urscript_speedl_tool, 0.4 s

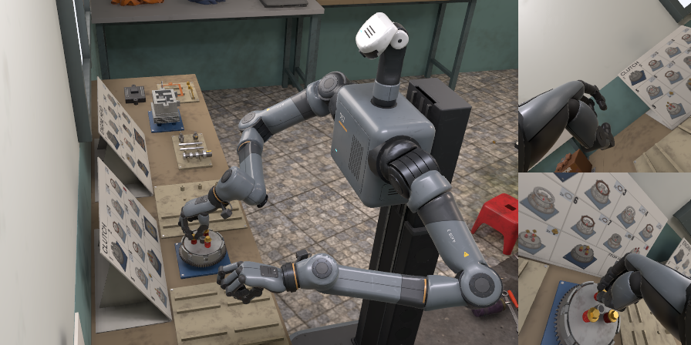R -146 1062 1266, -6 100 0, -98 -6 17, 3, tips 16 37 123, 24 54 125, 6 59 125, -14 43 57. L -35 956 936, -65 75 -4, 75 66 5, 13, tips 17 -26 108, 26 -67 110, 6 -44 75, -13 -40 67. Base. Camera 1154, 2 55 83, 100 -4 0

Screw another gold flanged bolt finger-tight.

speedl(in_tool([-0.005, -0.001, 0.001, 0.15, 0.00, -0.01]), a=5) # right
rq_move(248) # right
set_thumb([-0.017, -0.069, 0.030]) # right
set_index([0.002, 0.035, 0.015]) # right
set_middle([0.000, 0.047, 0.022]) # right
set_ring([0.000, 0.000, 0.000]) # right
speedl(in_tool([0.000, 0.000, 0.000, 0.00, 0.00, 0.00]), a=5) # left
rq_move(220) # left
set_thumb([0.000, 0.000, 0.000]) # left
set_index([0.000, 0.000, 0.000]) # left
set_middle([0.000, 0.000, 0.000]) # left
set_ring([0.000, 0.000, 0.000]) # left
set_base([0.000, 0.000, 0.000])
